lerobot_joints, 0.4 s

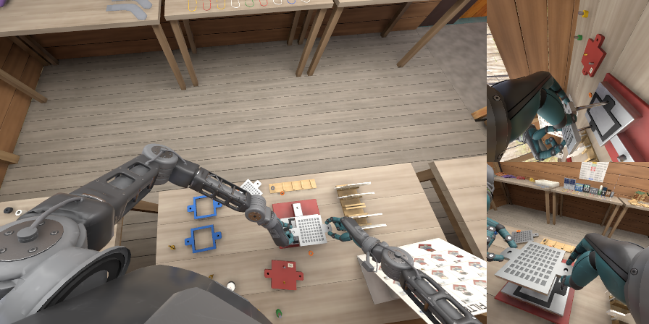R joints 47 78 -99 103 -34 17 118, 348 -300 160, -22 37 -90, 85 53 1, 14, tips 13 28 124, 15 68 125, 7 45 62, -10 43 56. L joints 42 21 -101 96 79 -18 -109, 262 -167 156, 42 -65 -64, 84 54 1, 15, tips 16 -25 124, 15 -66 125, 6 -44 63, -10 -43 56. Torso joints 667. Base. Camera 208 24 924, 30 15 -94, 44 -90 0
{"right_j1.pos": 46.7, "right_j2.pos": 78.2, "right_j3.pos": -98.7, "right_j4.pos": 103.3, "right_j5.pos": -34.1, "right_j6.pos": 16.6, "right_j7.pos": 117.6, "right_grip.pos": 15, "right_thumb_x.pos": 13.1, "right_thumb_y.pos": 27.6, "right_thumb_z.pos": 123.8, "right_index_x.pos": 14.5, "right_index_y.pos": 68.0, "right_index_z.pos": 125.2, "right_middle_x.pos": 6.5, "right_middle_y.pos": 45.4, "right_middle_z.pos": 62.3, "right_ring_x.pos": -10.0, "right_ring_y.pos": 43.1, "right_ring_z.pos": 56.0, "left_j1.pos": 41.9, "left_j2.pos": 20.6, "left_j3.pos": -100.8, "left_j4.pos": 96.1, "left_j5.pos": 79.0, "left_j6.pos": -17.7, "left_j7.pos": -108.9, "left_grip.pos": 15, "left_thumb_x.pos": 15.6, "left_thumb_y.pos": -25.3, "left_thumb_z.pos": 124.1, "left_index_x.pos": 14.8, "left_index_y.pos": -65.6, "left_index_z.pos": 125.2, "left_middle_x.pos": 6.3, "left_middle_y.pos": -44.4, "left_middle_z.pos": 63.3, "left_ring_x.pos": -9.8, "left_ring_y.pos": -42.6, "left_ring_z.pos": 56.2, "t1.pos": 667.3, "forward.pos": 0.0, "left.pos": 0.0, "turn_left.pos": 0.0}

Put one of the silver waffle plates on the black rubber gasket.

{"right_j1.pos": 43.9, "right_j2.pos": 76.7, "right_j3.pos": -97.0, "right_j4.pos": 101.6, "right_j5.pos": -31.2, "right_j6.pos": 16.4, "right_j7.pos": 113.9, "right_grip.pos": 0, "right_thumb_x.pos": 19.1, "right_thumb_y.pos": 57.6, "right_thumb_z.pos": 111.8, "right_index_x.pos": 20.6, "right_index_y.pos": 36.6, "right_index_z.pos": 113.0, "right_middle_x.pos": 6.5, "right_middle_y.pos": 45.4, "right_middle_z.pos": 62.3, "right_ring_x.pos": -10.0, "right_ring_y.pos": 43.2, "right_ring_z.pos": 56.0, "left_j1.pos": 41.2, "left_j2.pos": 19.8, "left_j3.pos": -101.2, "left_j4.pos": 93.7, "left_j5.pos": 83.0, "left_j6.pos": -16.8, "left_j7.pos": -113.8, "left_grip.pos": 0, "left_thumb_x.pos": 17.7, "left_thumb_y.pos": -57.3, "left_thumb_z.pos": 112.1, "left_index_x.pos": 21.1, "left_index_y.pos": -34.9, "left_index_z.pos": 112.4, "left_middle_x.pos": 6.3, "left_middle_y.pos": -45.4, "left_middle_z.pos": 62.3, "left_ring_x.pos": -9.8, "left_ring_y.pos": -41.8, "left_ring_z.pos": 56.7, "t1.pos": 667.2, "forward.pos": -0.1, "left.pos": 0.2, "turn_left.pos": 0.0}
